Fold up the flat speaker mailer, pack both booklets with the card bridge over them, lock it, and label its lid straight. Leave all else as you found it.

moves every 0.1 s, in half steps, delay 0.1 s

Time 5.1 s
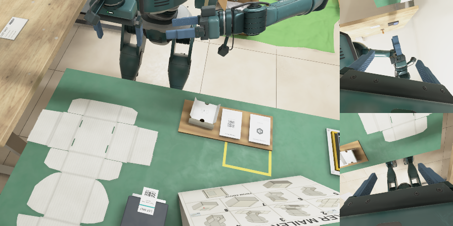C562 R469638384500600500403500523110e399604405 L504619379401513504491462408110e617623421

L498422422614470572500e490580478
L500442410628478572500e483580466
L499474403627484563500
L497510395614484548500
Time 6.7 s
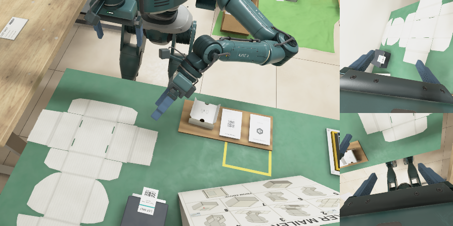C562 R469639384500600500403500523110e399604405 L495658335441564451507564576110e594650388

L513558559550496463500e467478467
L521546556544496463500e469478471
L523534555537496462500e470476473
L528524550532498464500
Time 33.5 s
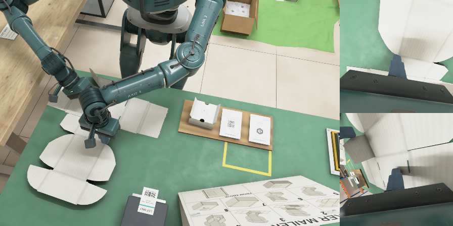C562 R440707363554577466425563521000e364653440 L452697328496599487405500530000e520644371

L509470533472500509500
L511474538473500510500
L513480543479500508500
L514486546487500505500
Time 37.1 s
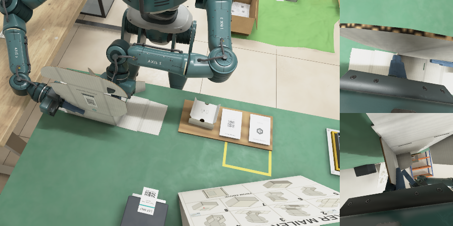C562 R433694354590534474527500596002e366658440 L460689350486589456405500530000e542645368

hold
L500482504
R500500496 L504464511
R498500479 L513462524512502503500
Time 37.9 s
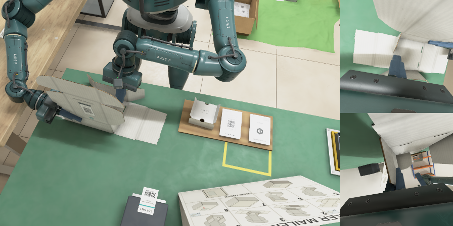C562 R431694345590534473529498596002e370659434 L465681356481594473406490533000e548644367

R505500417508506497500 L547504508534506507500
R528500425505506498500 L571516513534508507500
R549500441502506501500 L589530517531508505500
R562500456499508502500 L591556504521506503500
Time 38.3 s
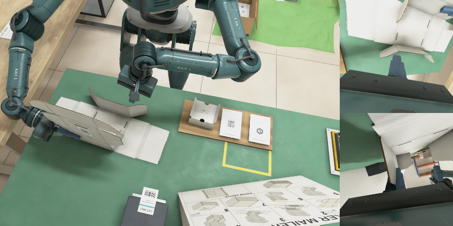C562 R434694329590534472532493594002e382659419 L477683359475597498409477533000e560647370

R565500468500508500500e523498478 L580584484508506502500
R557502478 L571596465
R546500481500504500500 L566588451500504500500
R527500488 L551556433499502497500e517504510
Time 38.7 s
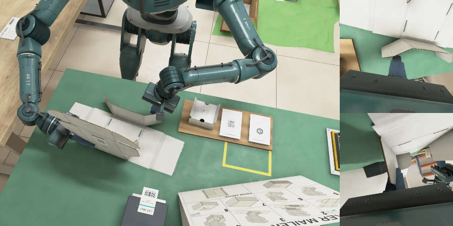C562 R447694323588534468536492593002e388659413 L494700355473596505410473535000e577654378

L527522418e491492491
L494502412e460492477
L467500419e436498471
L438500443e422498469
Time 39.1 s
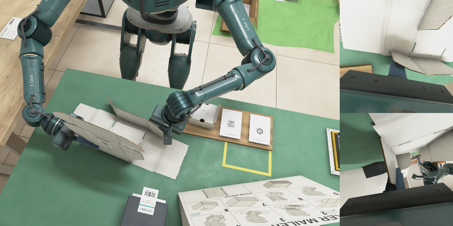C562 R450694321588534467538493592002e390659412 L497705338474596505410474536000e576654377

L419500470
L417498508
L424498536
L451498544
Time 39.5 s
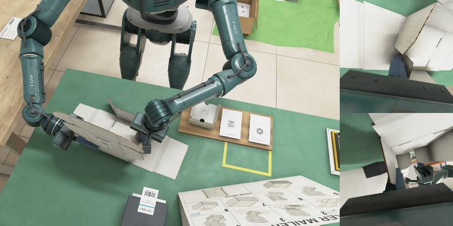C562 R449694322588534467537493592002e390659412 L479705336475597505410474536000e558655372

L478500538
L495500524
L501500512
hold
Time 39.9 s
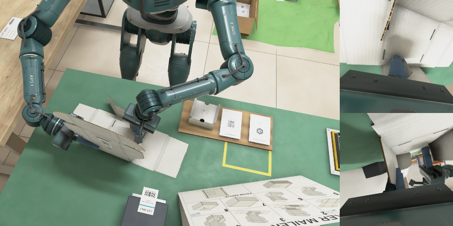C562 R450694322588534468537493593002e390659412 L477704341474597504410475536000e558656372

hold
hold
hold
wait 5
L502502490
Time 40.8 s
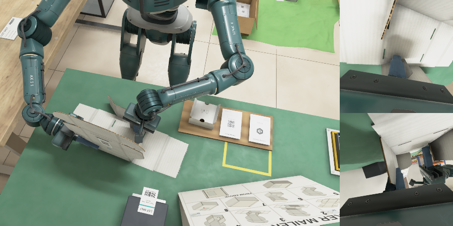C562 R450694322588534468537492593002e390659412 L477704341474597505410474536000e558656372

L506504478
L519502467
L540500461501500503500
L571492456503498512500
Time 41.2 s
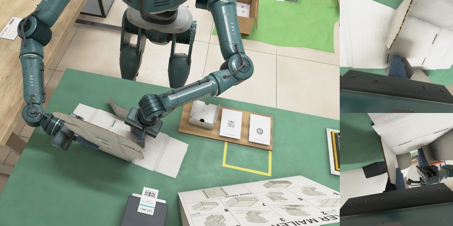C562 R449694322588534467537492593002e390659412 L481705335474596505410474536000e559655372

L592482454505496522500
L598474450506494529500e582494527
L597472448506494529500e570492525
L596480445506494529500e553498524
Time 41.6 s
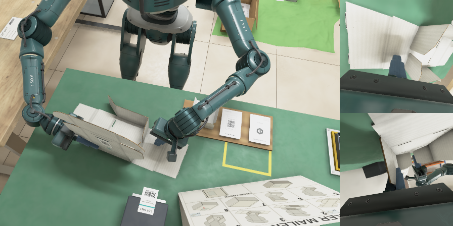C562 R450694322588534467537493593002e390659412 L501700325456589507416456531000e575655377

R500500500498500499500 L596490445508494530500e535504520
R497496501496500494500 L598496444507494532500e519504511
R495492502494500489500 L590502447506494529500
R492490503495500487500 L552520469503496517500
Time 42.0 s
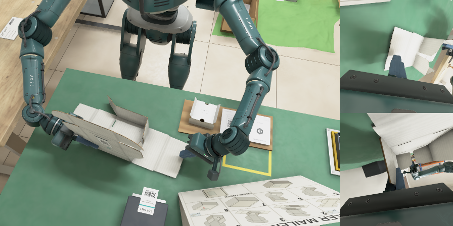C562 R449694322589531467537493593002e390660413 L519698315438578509426438526000e580655380

R490492502493500486500 L510538493
R490490502493500486500 L481534507
R492492503495500487500 L471518511
R497496503495500491500 L463504514500500500500
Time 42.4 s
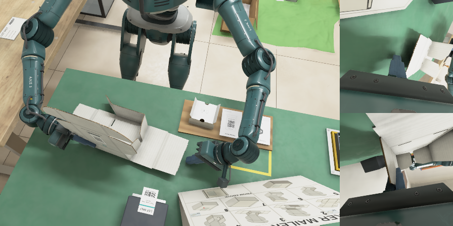C562 R447692322592521466536493593002e390662414 L521704313434575509429434524000e578658380

R499500502 L463498514
L476496509
hold
hold
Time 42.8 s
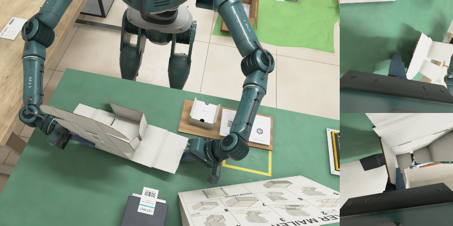C562 R447691323592519465536494593002e390663415 L515704315434575509429434524000e577659380

L500500500
R500502500501500498500 L498496499501500503500
L497484501504500511500
R500502500500500500500 L495470502508500521527
R504506500502500505500 L489462504510504527500
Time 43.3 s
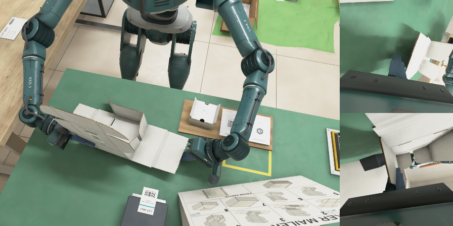C562 R447691323592518466536493593002e390663415 L515702315432573510431432524000e578659381

R508510497504500511500 L479462508511508529539
R508510497506500511500 L461462513510506527500
R508510497505500513500 L447464520508502521535
R508510497505500513500 L436470525507500519500e498510504
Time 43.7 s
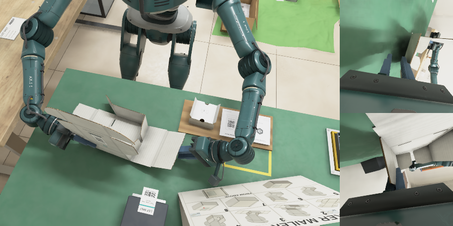C562 R448693322591525466537493593002e390662414 L510694317420557517446418520029e575661380

R508508497505500513500 L435480527508500517526
R505504498 L438490524507500514500
R503502499 L443492522503500512513
L452496518502498510500
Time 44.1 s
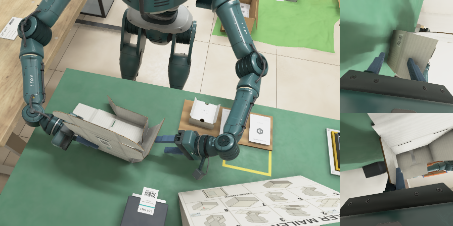C562 R449694322588534467537493593002e390659412 L497690322413546520457411516064e573664381

L463498514504498506500
L463492514501500503500
L458484516499500497500
L454488519496500494500
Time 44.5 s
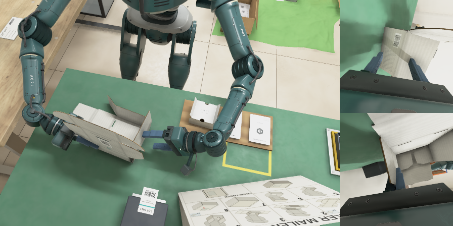C562 R449694322588534467537493593002e390659412 L488689325411541520461409515069e571666381

L454500519494500489505
L463510514487500470500
L476514509479500451500
L483516508477500441500e488442468
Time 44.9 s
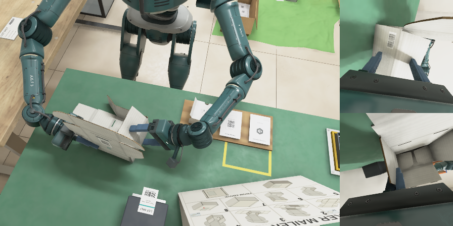C562 R449694322588534467537493593002e390659412 L479688329416552518451415519074e570665380

L486520507477500441500
L489534504480500451500
L493546501484498464481
L500542496483496479500
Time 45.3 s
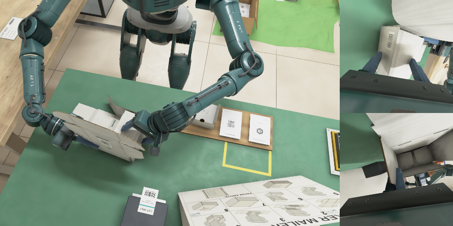C562 R449694322588534467537493593002e390659412 L476694330446584506421447530072e564654373

L502528490480492491500
L503524488478490496500
L504524486476490495482
L507516481463490485500
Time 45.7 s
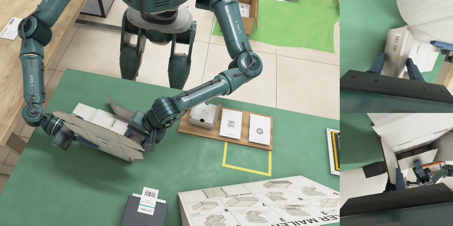C562 R449694322588534467537493593002e390659412 L476700329453588492415458532055e565655374

L506506478453490474475
L505500480454492466500
L507494485465496466490
L504494491480500476490
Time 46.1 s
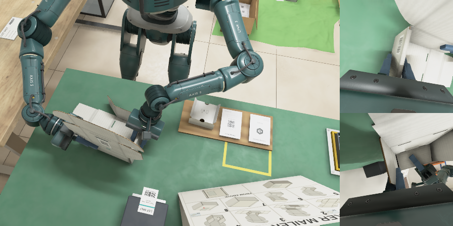C562 R449694321588534467538493592002e389659413 L478702325470588464408483535023e564654373

L506496492491500487490
L503500495496500494493
L503500497498500495500
hold
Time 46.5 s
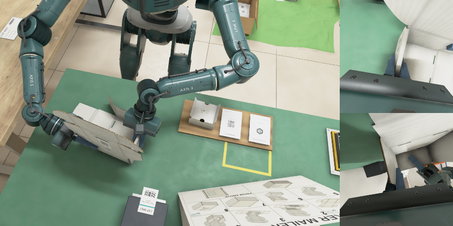C562 R449694321588534466538494592002e389659413 L479701324482587455407499536009e561652371

hold
L502500496500498500497
hold
L502502496500498500504
L502508496e498496499
L501516498
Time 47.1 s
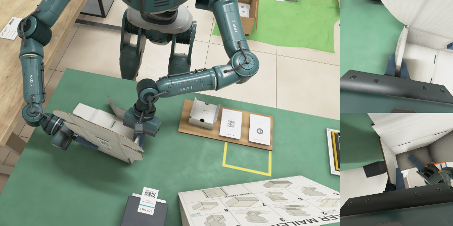C562 R449694322588534467538494592002e390659413 L480701324482587454407500537012e561652371

L500518500502498501497
L500520500
L500522500501500498497
L500520500
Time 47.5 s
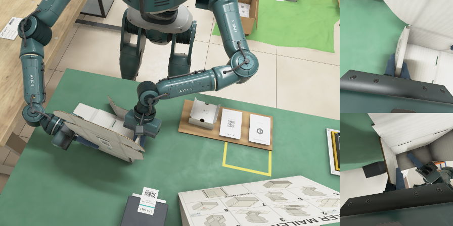C562 R449694322588534467537493593002e390659412 L480704323482587455407500536009e561652371

L500522500
L500522500502498501500
L500522500502498501504
hold
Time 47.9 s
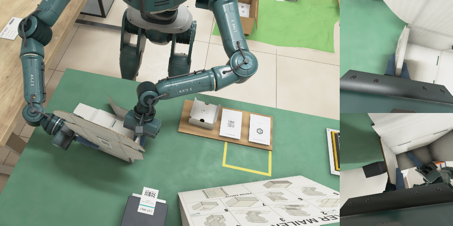C562 R449694322588534467537494593002e390659412 L480704323482587454407500537008e560653372

hold
L503518497500498500497
hold
L501518498497500501500
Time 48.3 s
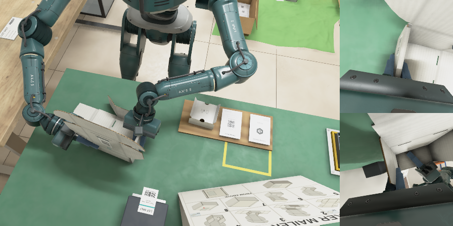C562 R449694322588534467537494593002e390659412 L479705324483588456407500536010e560653371

L501518498497500501497
hold
L501514498499498502516
L501508498
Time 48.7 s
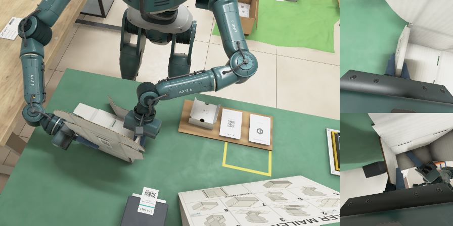C562 R449694322588534467537494593002e390659413 L480705324483588456407500536008e560653371

L504494502509498495500
L507474510526500488500
L506454516538500484500
L508446521545500483500
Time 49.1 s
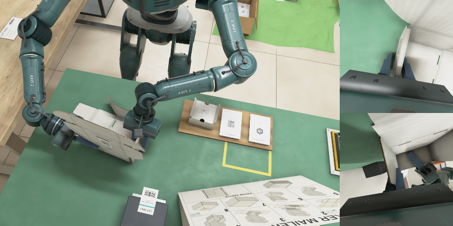C562 R449694322588534467537493593002e390659413 L480701325488594467407500536025e556649370

L505458518537500486500
L502478510519500493500
L501496503505500498482
hold
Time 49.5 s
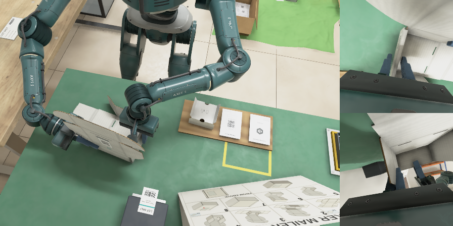C562 R449694322588534467537493593002e390659412 L481694328495599487407500536025e552645368

hold
hold
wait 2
L500500500498500499497
hold
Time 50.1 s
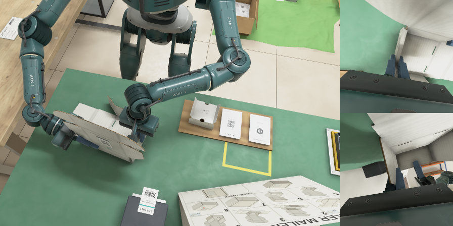C562 R449694322588534467537493593002e390659412 L481694328495599487407500536008e552645368

R498500499500500500529
R497500501 L501500498
R484502506
R461502513 L501500498500498500500
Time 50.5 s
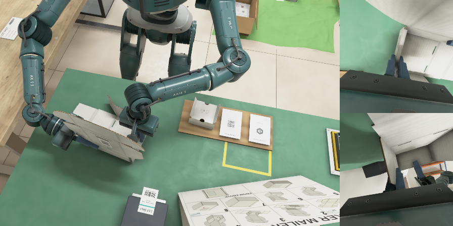C562 R449694322588534467537493593002e390659413 L481694328495599487407500537008e552645368

R438506524
R416512534
R428512542497500503500
R475508539489496504500
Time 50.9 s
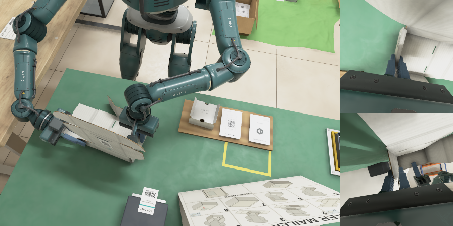C562 R437696327588534466538494592019e384660418 L481694328495599487407500536008e552645368

R511506538489498504500
R534504542494506504500
R553504538497514501500
R571502524500520500500
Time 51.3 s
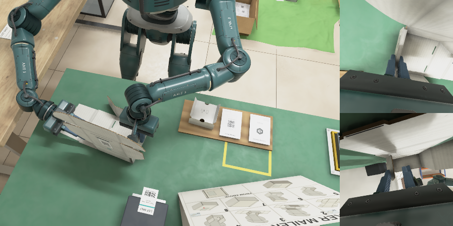C562 R440697336586535462540500592031e376661427 L481694328495599487407500536008e552645368

R575500499500522500500e498496499
R571498475500524500500e512490475
R553498461501520498500e521490463
R534500459501514498500
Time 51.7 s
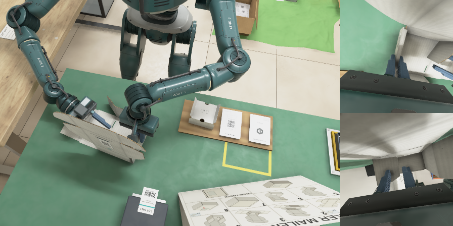C562 R455697334579534449555500584031e375661428 L481695328495599487407500536008e552645368

R516500465500508500500
R507500479
R502500490
R500500496
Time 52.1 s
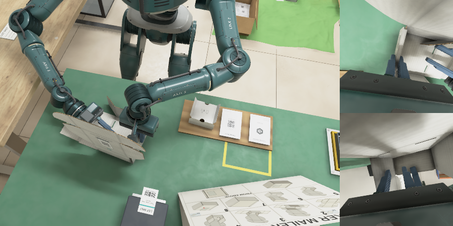C562 R458697328576534445559500581031e379660422 L481694328495599487406500535008e552645368

hold
hold
hold
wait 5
R475492526484484517500
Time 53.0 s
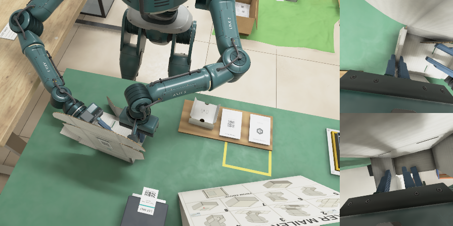C562 R458697328576534445559500581031e380660422 L481694328495599487406500535008e552645368

R452482553466466531500 L501500503
R447474577459458536500 L508500517e515492500
R464470593458456538500 L516500532e525498503
R486460608459456541500 L522500543e537500506
